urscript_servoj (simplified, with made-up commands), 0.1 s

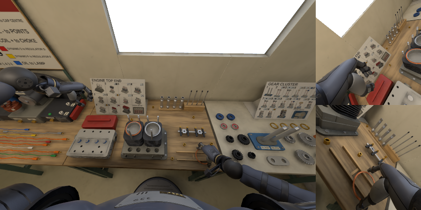R joints -13 65 -43 119 -6 -36 58, 324 -279 27, 4 -6 -100, 94 34 2, 96, tips 15 -12 123, 24 101 126, 6 106 126, -10 40 66, -21 39 59. L joints 118 89 -115 116 90 -55 3, 469 372 353, 0 0 -100, -91 42 0, 24, tips 15 -27 124, 24 -67 125, 6 -67 125, -10 -40 66, -22 -39 59. Torso joints 812. Base. Head 2 49. Camera 128 2 739, 65 2 -76, 3 -100 0
right: servoj([-0.2289, 1.1381, -0.7559, 2.0811, -0.1072, -0.6354, 1.0177])
right: rq_move(0)
right: set_thumb([0.015, -0.012, 0.123])
right: set_index([0.024, 0.101, 0.126])
right: set_middle([0.006, 0.106, 0.126])
right: set_ring([-0.010, 0.040, 0.066])
right: set_little([-0.021, 0.039, 0.059])
left: servoj([2.0555, 1.5474, -2.0106, 2.0286, 1.5649, -0.9632, 0.0605])
left: rq_move(190)
left: set_thumb([0.015, -0.027, 0.124])
left: set_index([0.024, -0.067, 0.125])
left: set_middle([0.006, -0.067, 0.125])
left: set_ring([-0.010, -0.040, 0.066])
left: set_little([-0.022, -0.039, 0.059])
set_torso([0.812])
set_base([0.000, 0.000, 0.0000])
set_head([0.0313, 0.8636])

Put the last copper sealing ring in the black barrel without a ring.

right: servoj([-0.2271, 1.1108, -0.7615, 2.0431, -0.1205, -0.6161, 1.0115])
right: rq_move(1)
right: set_thumb([0.015, -0.012, 0.124])
right: set_index([0.024, 0.105, 0.124])
right: set_ring([-0.010, 0.040, 0.065])
left: servoj([2.0552, 1.5464, -2.0109, 2.0281, 1.5647, -0.9627, 0.0609])
left: set_middle([0.006, -0.066, 0.125])
left: set_ring([-0.010, -0.041, 0.066])
left: set_little([-0.021, -0.039, 0.059])
